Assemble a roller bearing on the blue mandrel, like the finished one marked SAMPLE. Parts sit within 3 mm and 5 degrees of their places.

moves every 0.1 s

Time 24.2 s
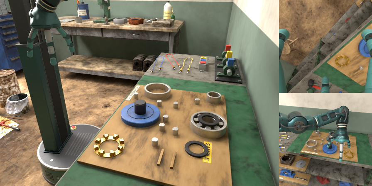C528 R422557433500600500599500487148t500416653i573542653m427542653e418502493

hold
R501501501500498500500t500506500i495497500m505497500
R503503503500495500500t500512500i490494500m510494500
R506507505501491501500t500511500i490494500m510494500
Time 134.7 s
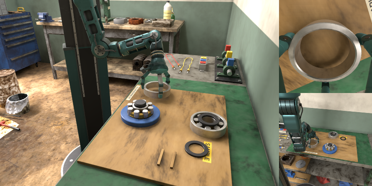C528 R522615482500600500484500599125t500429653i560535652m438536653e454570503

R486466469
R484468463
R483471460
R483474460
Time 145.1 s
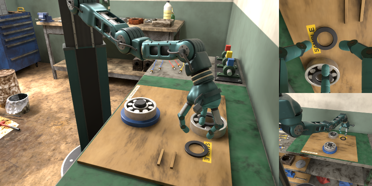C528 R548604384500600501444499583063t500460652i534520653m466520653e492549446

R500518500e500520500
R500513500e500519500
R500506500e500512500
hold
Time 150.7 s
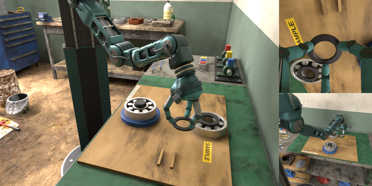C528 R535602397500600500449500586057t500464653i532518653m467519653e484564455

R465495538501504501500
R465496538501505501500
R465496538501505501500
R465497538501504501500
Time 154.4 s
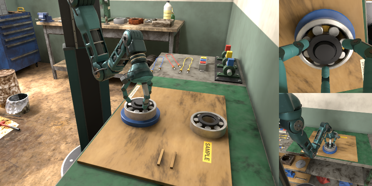C528 R501606435500600501463499593075t500454652i540523652m460523653e459592484

R500494500e499494501
R500486500e499486501
R500479500e500480500
R499475500e502478498
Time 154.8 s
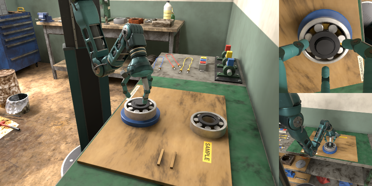C528 R501598435500600501463499593075t500454652i540523652m460523653e459587484

R500475500e502478498
R500477500e501479499
R500480500e500480501
R500480500e499480501
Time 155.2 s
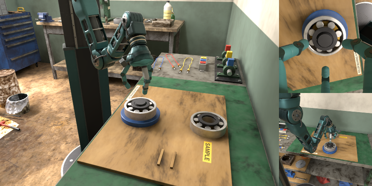C528 R501589435500600501463499593075t500454652i540523652m460523653e459577484

R500480500e499480501
R500480500e499480501
R500484500e498481502
R500490500e496486503
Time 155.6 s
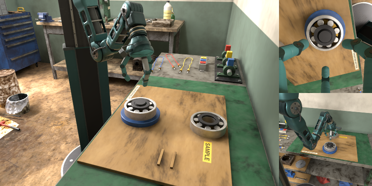C528 R501581435500600501463499593075t500454652i540523652m460523653e459568484

R500497500
hold
hold
hold
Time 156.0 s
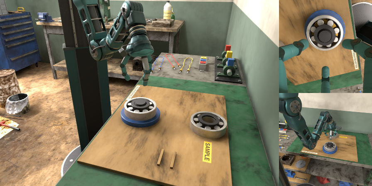C528 R501581435500600501463499593075t500454652i540523652m460523653e458567484

hold
hold
hold
hold
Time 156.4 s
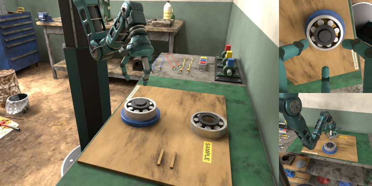C528 R501581435500600501463499593075t500454652i540523652m460523653e458567484

hold
hold
hold
hold
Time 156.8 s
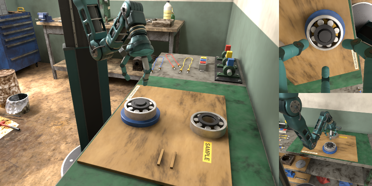C528 R501581435500600501463499593075t500454652i540523652m460523653e458567484

done
